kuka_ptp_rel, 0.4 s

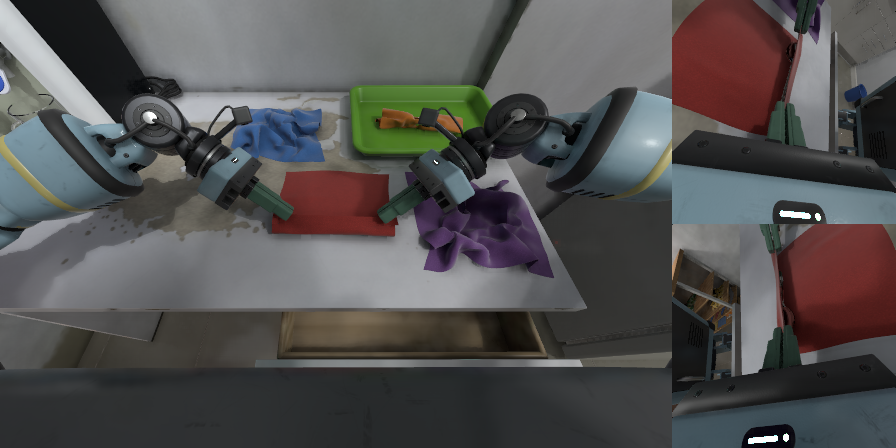R joints 122 49 -94 104 -44 57 -41, 469 -87 162, -29 76 -58, 90 1 -43, 2. L joints 104 47 -70 103 -57 68 -32, 476 88 161, -28 -76 -58, -90 0 43, 2. Torso joints 238. Base. Head 0 57. Camera 234 0 495, 54 0 -84, 0 -100 0

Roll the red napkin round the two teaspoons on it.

R: PTP_REL {A1 -0.64, A2 -1.81, A3 0.35, A4 -3.96, A5 1.22, A6 2.14, A7 -0.65}
R: GRIP(3.8)
L: PTP_REL {A1 0.01, A2 -1.76, A3 0.07, A4 -4.01, A5 1.03, A6 1.87, A7 -1.23}
L: GRIP(3.8)
